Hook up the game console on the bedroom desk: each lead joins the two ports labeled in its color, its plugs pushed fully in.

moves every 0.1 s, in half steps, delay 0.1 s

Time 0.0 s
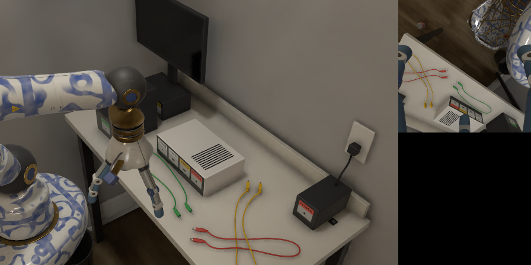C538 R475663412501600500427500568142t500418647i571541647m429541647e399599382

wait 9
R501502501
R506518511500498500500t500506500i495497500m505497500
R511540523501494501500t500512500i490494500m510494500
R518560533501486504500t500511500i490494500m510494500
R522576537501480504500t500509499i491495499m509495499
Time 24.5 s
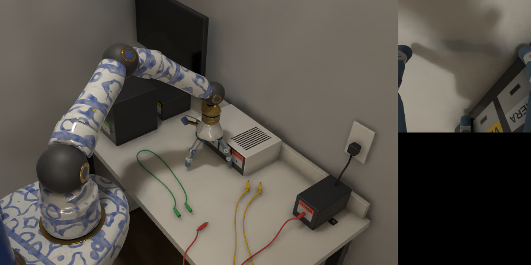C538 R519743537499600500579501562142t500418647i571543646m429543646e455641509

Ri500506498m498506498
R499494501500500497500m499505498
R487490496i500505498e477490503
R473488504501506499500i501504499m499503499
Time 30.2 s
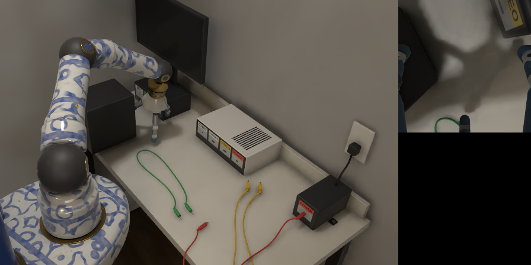C538 R467738574484597519595521476142t500415646i571541647m429542647e426639511

Rt500493496
R503496494t500503500i497498500m504497500
R520492486t500512502i492495500m509495500
R543488475t500517502i490494500m510494500
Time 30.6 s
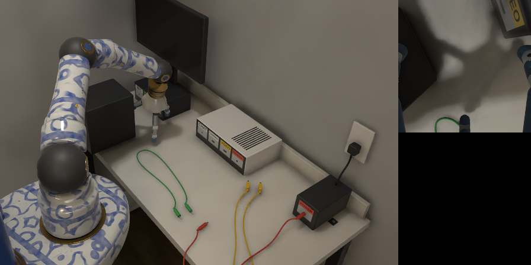C538 R467738574483597519595521476142t500414644i570541647m430541647e427639511

R561482462501494499500t500514501i491495499m509495499
R572474451501486496500t500510500i491495499m509495499
R580470436501470490500t500506500i490494500m510494500e531474489
R583468427502458484500t500505500i489494500m511494500
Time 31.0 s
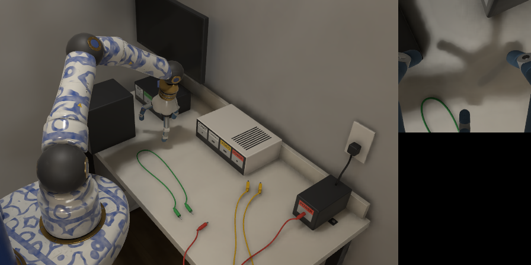C538 R478734566484597519596520482119t500432646i558533646m442533646e433634510

R583468424500450483500t500505500i489494500m511494500
R583470421499444482500t500507500i490494500m510494500
R584472420499442482500t500508500i489494500m510494500e533474482
R583474419499442482500t500509500i489494500m511494500
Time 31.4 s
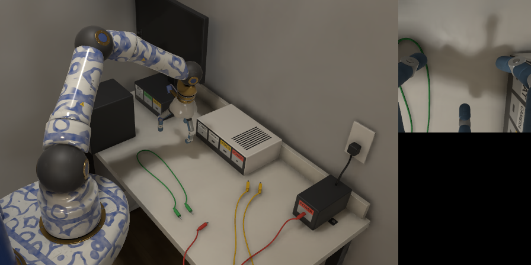C538 R496728550489598515598508517095t500439646i545526646m455526646e440627506

R581478420496442482500t500509500i490494500m510494500
R584480420494442483500t500509500i490494500m510494500
R584484420493442484500t500509500i490494500m510494500e544488482
R585488421493442484500t500512500i490494500m510494500e545492483
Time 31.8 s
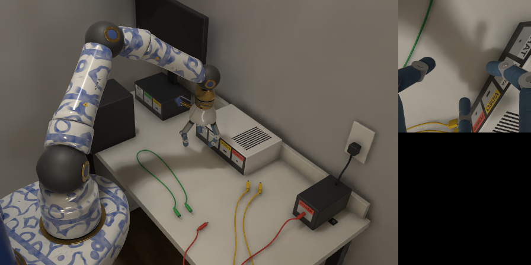C538 R514723532497599510582497557069t500450646i533519647m466520647e449622501

R587490423492444486500t500512500i490494500m510494500e550494482
R588494424492444486500t500512500i494497500m509495500e554498481
R587500429490446487500t500512500i496497500m504497500e555504479
R583504436490450490500t500512500i497498500m503498500e554510481
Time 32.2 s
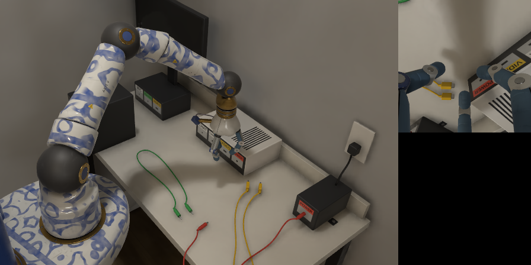C538 R533721515504600504551494586042t500464647i522513647m478513647e460621497

R573508448492456491500t500504499i498499499m502499499e550514485
R558512462493464493500t500508497i486492494m514492494
R543514475494474494500t500503500i499499500m501500500
R528512486496484496500
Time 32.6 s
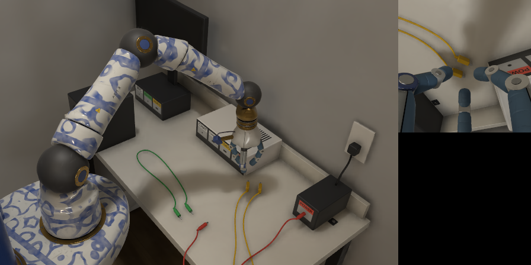C538 R549722503510600500520498598028t500474645i518510645m483510645e471623493

R514506494t500501502
R504502499t500506497i492496496m508495496
Rt500501500i501501500m499501500
hold
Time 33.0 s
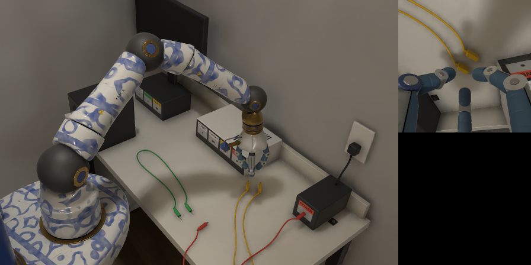C538 R553724501511599499513500599024t500479646i517509646m483510646e474625492

R499504499
R497518497
R497536494i501501501
R494552491501502499500
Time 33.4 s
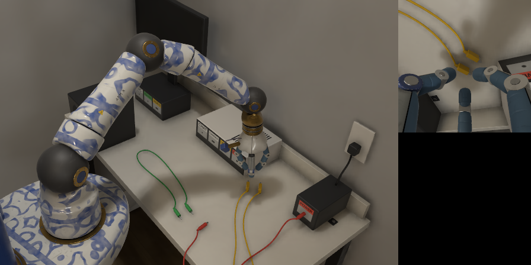C538 R552726501512599499513500599027t500478646i518511646m482511646e474626492

R494560491500502497500
R494562491e510530513
R496558493
R497550494
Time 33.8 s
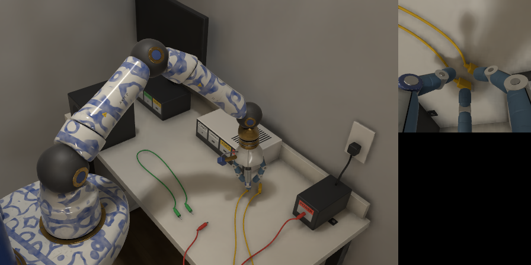C538 R551738499512599498514500599028t500478646i519511647m482511646e476631494

R497538497
R499524499
R500512500
R501508499
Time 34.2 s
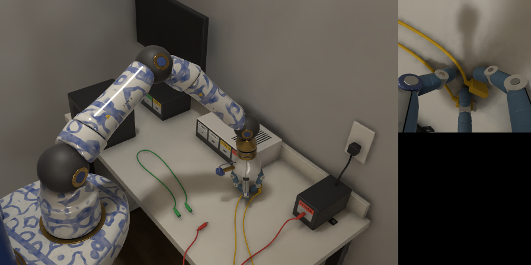C538 R551746498512599498514500599027t500478646i518511646m482511646e479635495

hold
Ri502501502
hold
Rt500503500i499499501m502498500
R503506497t500504500i498499501m503498500
R504506496t500504500
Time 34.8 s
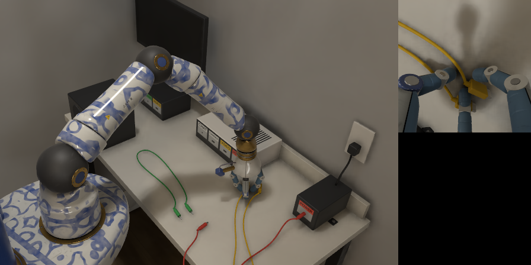C538 R551746498512599499514499599025t500479646i517510645m482511646e479635495

Rt500504500i498499501m503498500
R503504497t500504500i498499501m503498500
Rt500504500i498499501m503498500
Rt500504500i498498501m503498500
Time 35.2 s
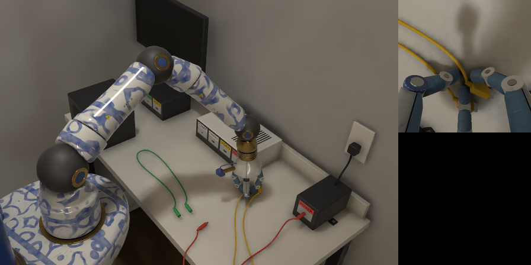C538 R551746498512599499514500599017t500485646i514509645m486508646e479635494

Rt500504500m503498500
Rt500504500i498498501m503498500
Rt500504500i498498501m504498500
Rt500504500i498498501
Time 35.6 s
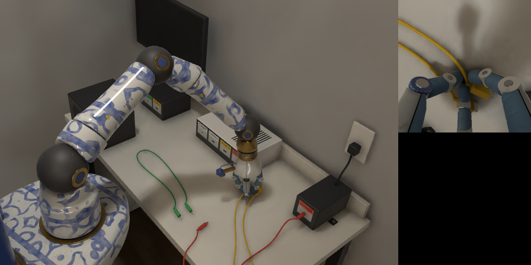C538 R551746498512599498514500599009t500489646i511507646m489506646e479635494

Rt500504500i497498501m502499500
Rt500504500m500501500
Rt500505500i496498501
Rt500506499i501500500
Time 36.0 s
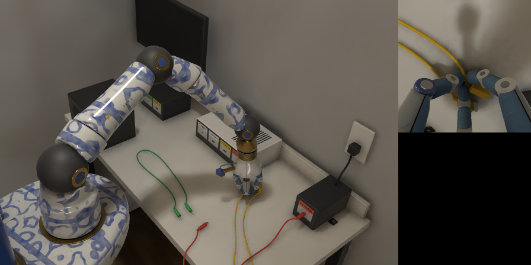C538 R551746498512599499514500599006t500492647i510506647m489506647e479635494

R496502501t500507499m501500499
R479496510t500504498i497497498m504498498
R456484518501502501500t500506496i493494496m508496496
R438472528507506507500t500508495i488491494m512493494
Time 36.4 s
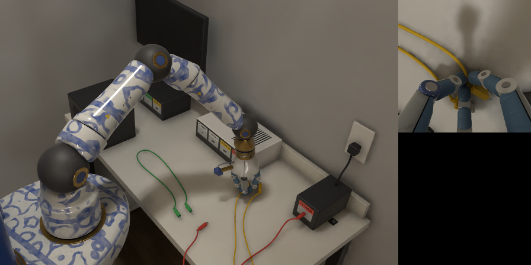C538 R548746499512599498514500599005t500495648i510508647m489506647e478634495

R426468539517510514500t500507496i491493496m509496496e468456493
R419470552525516523500
R415470559532520533500t500508496i491494495m509497496
R413472566536522540500i489493494m510496494
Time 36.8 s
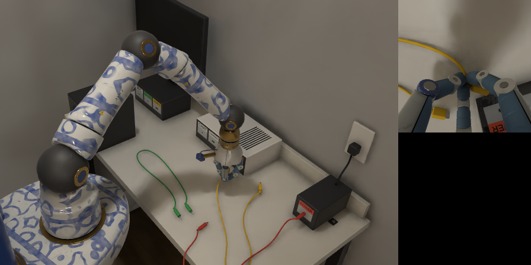C538 R532739509501599512524488596002t500494647i509506647m490504646e471624493

R415478570538524541500t500510495m511496494e517478472
R417482573536524543500i488492493m512495494e521492479
R419486574535522547500e527504485
R422488577535520550500e531516489
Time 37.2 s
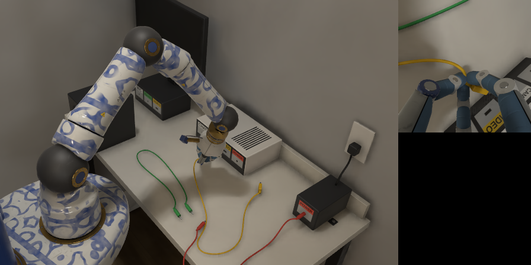C538 R513735525477589539546474585002t500495647i509506647m490504646e473619488

R422492580532520550500
R423496581532518550500
R424496583531516551500
R426498584528514551500
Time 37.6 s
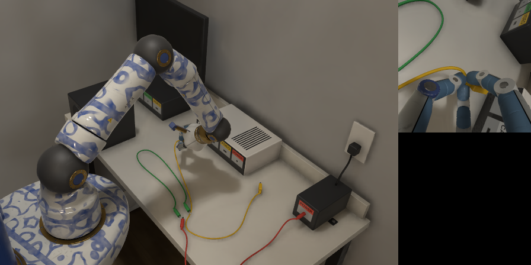C538 R495733543456566561566476572002t500495647i509506647m490504646e479624487

R426500584527512550500e525562520
R429500581524510547500
R433500577522508543500
R442498566518506535500
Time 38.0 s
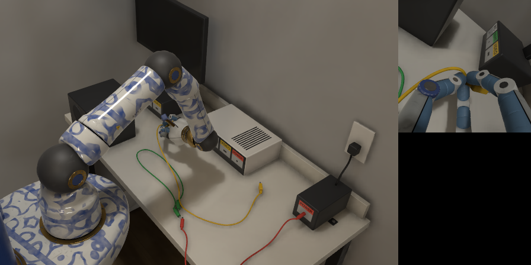C538 R479733561444537574577490563002t500495647i509506647m490504646e485636490

R453496552514504528500
R466496537511502520500
R477498525507502513500
R490498513t500508496i490494495m509497495
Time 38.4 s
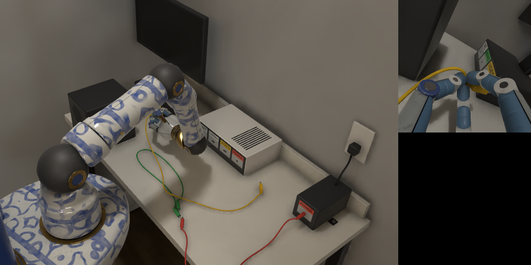C538 R470732571440519578579499561002t500495647i509506647m490504646e486646494

Rt500507496i491494495m509497496
hold
hold
R490508515501504504500
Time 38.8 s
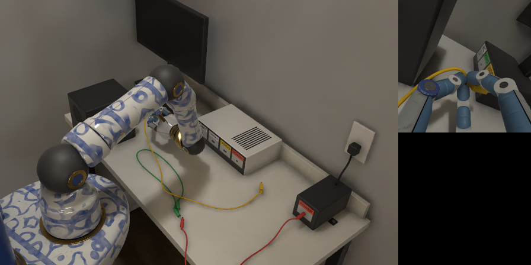C538 R469732572441517579580499560002t500495647i509506647m490504647e486647494

R479514532503508509500
R470522546503510511500
R467524555503512514500t500508496m509497495
R471524554503514514500t500509495i489493494m510496494e483546523
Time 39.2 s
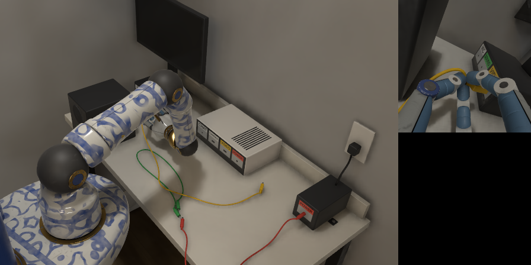C538 R464735580444512582583504556002t500494647i509506647m490504647e485652496

R478522544501512510500m511496494
R491514528t500510495i488492493m512495494
R503508514501502501500
R506504506t500509495i489493494m510496495
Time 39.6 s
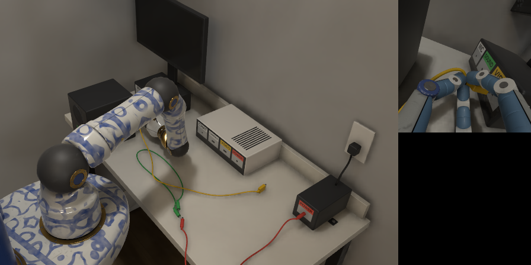C538 R461739588448508585586508551002t500495647i509506647m490504646e483660500

Rt500507496i491494495m509497496
R500500500
hold
hold
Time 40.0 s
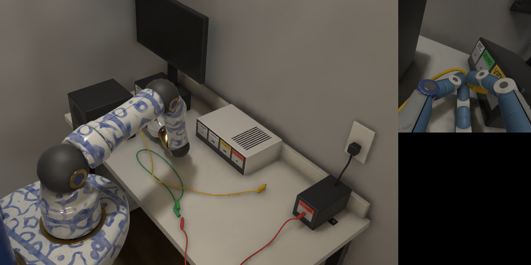C538 R461739589449508585586508551002t500494647i509506647m490504647e483662500

R501500501
hold
R504500501
hold
R504500501
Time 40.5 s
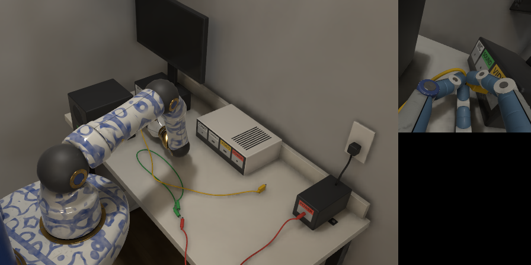C538 R462739589449508585586508551002t500494647i509506647m490504647e483662500

R503500503
R503500503
Rt500508496m509497495
Rt500509495i489494494m510497494
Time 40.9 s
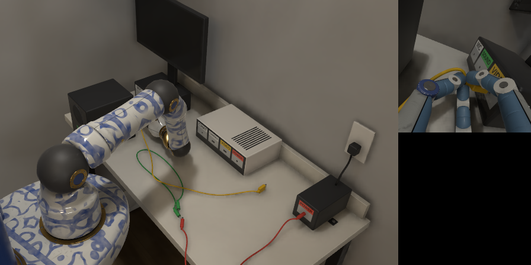C538 R462740589448508585586508551002t500494647i509505647m490503646e483662500

Rt500510495i488493494m512496494
Ri488493493
Rm512496494
R504498501
R506498503
R506498503
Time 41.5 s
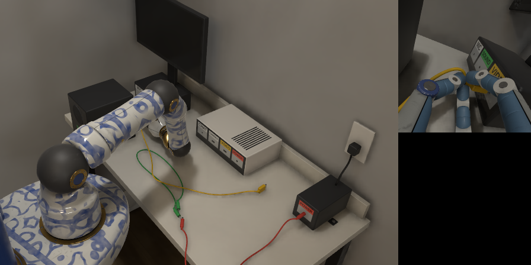C538 R462739589448508585586508551002t500494647i509505647m490503646e483662500

R507498504
hold
R508500503
R508500503
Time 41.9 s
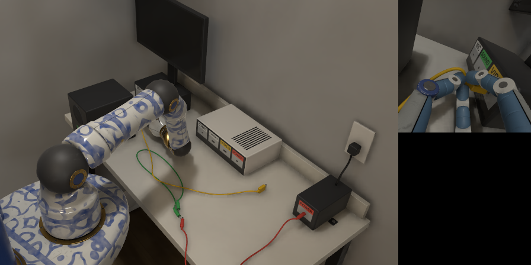C538 R463739590448508585585508551002t500494647i509505647m490503646e483662500

R507500504t500511494
hold
R507500504
hold
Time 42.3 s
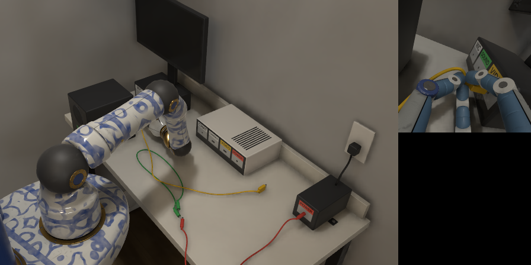C538 R463739590448507585585508551002t500494647i509505647m490502646e483662500

R507500504500504500500
R504500504501510499500
R501502504503516497500
R500502506504518496500
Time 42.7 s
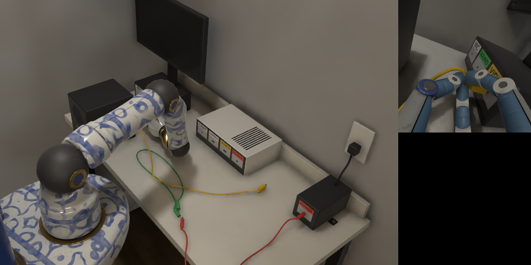C538 R463739590452507587587507548002t500494647i509504647m489502646e483662500

R499502507504518496500
R503502506
R507500507
R510498507
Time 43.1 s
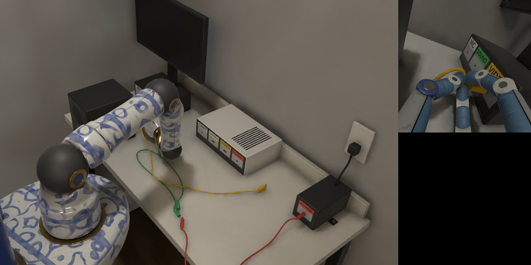C538 R462740590460506591591505540002t500494647i509504647m490502646e483661500

R510498507
hold
hold
hold
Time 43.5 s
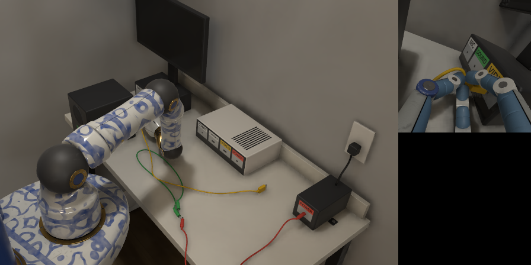C538 R463740591460506591591505540002t500494647i509504647m489502646e483662500

hold
hold
hold
hold
hold
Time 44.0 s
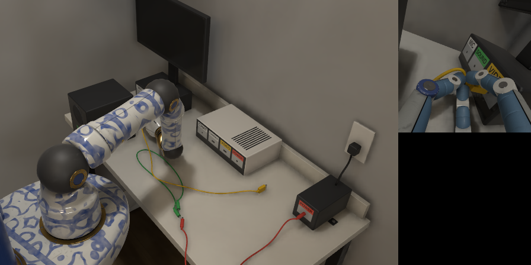C538 R463740591460506591592505540002t500494647i509505647m490503646e483662500

R501502501497500489500
R504502504494500480500
R523502514496496484500
R541502524499492493500
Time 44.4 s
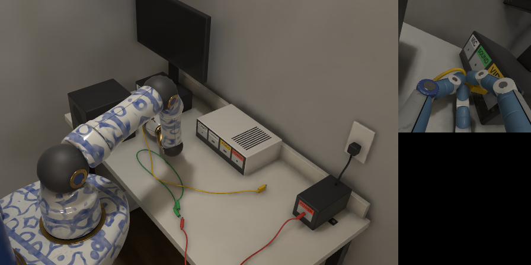C538 R463740592460512591591498541002t500494647i509505647m490503646e482659500

R532500516
R511500500500498500500
R497498494
Rt500509495i489495494m510498495
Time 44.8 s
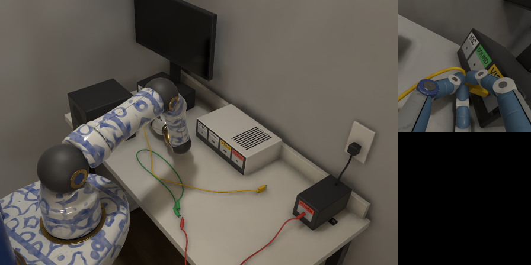C538 R468740593457512589590496544002t500494647i509505646m490502646e482661500

Rt500508496i491495495m509498496
R499498499
R500498497500496500500
R507500496503480497500
R518502496506466494500
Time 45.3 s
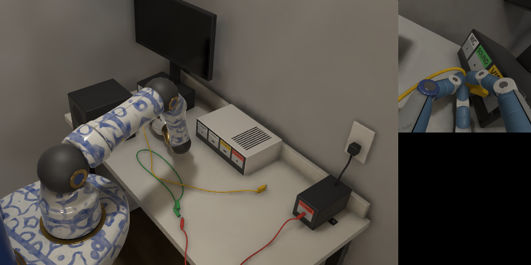C538 R468740593456512589589496545002t500494647i509505647m490503646e482661500

R537502512504468496500
R551502526501476499500i490495494m510498495
R535500516500486500500t500510495i488495494m511499495
R510498499t500512494i487495493m512499494
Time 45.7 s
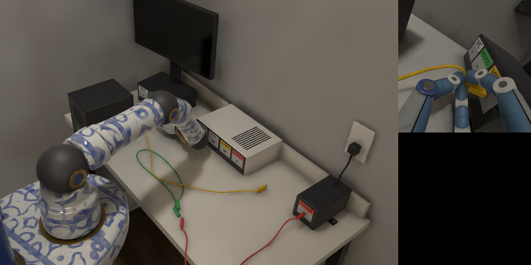C538 R473741594437511577577493564002t500493648i509503647m490501646e483673500

R500500500
Rm511498494
hold
hold
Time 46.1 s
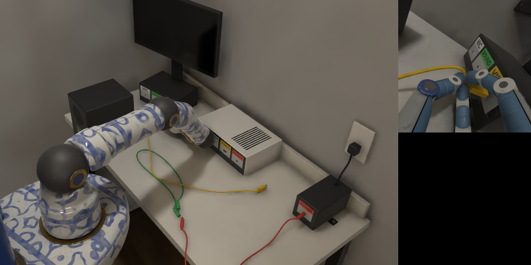C538 R474741595436511576575493565001t500495647i509505646m491502646e483676500

hold
R503500500500514500500t500509495i489494494m509498495
R504500499500526500500t500507496i491495496m508499497
R503498500500520500500t500508496i490495495m508499496
R506498503t500509495i489495494m510498495
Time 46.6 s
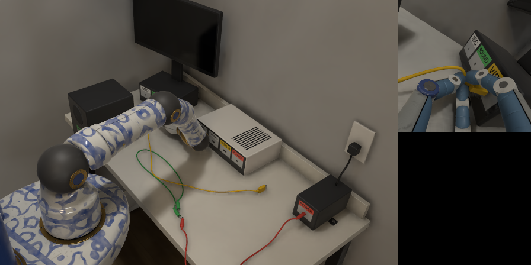C538 R475741595444511582582493557002t500494647i509504646m490502646e484671499

Rt500510495i488494494m511498495
Rt500511494i487494493m511497494
R503500503
hold
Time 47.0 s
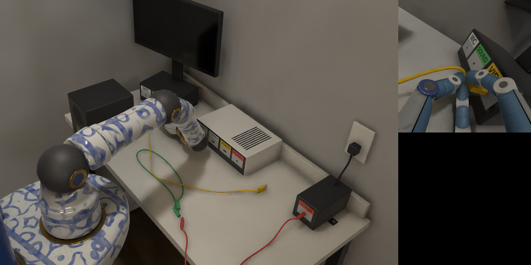C538 R475741595445511583583493556001t500494647i509504646m490502646e484670499

hold
hold
R503498500
R504498499t500508496i491495496m508499497
R506498497
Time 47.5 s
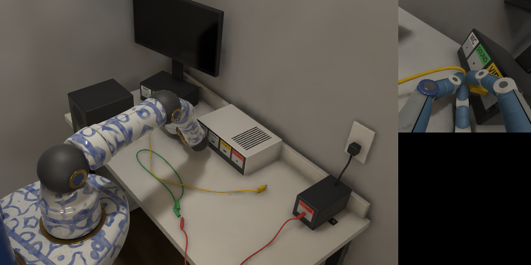C538 R476741595445511583583493556001t500494647i509504646m490502646e485670499

R506500497
R504500499m508499496
hold
hold
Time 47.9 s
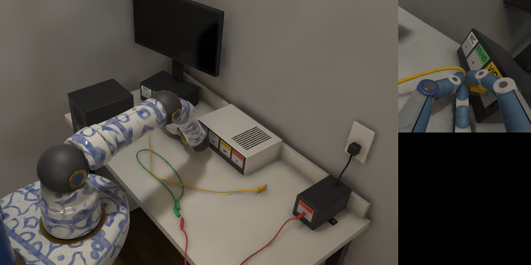C538 R476741595445511583583493556002t500494647i509504647m490502646e485670499

R499500499t500508496
R497500497t500502497i495498497m504502498
Rt500492499i504503499m497506500
R500498497t500485499i509506500m492508500
R503498494t500485500i510506500m491508501
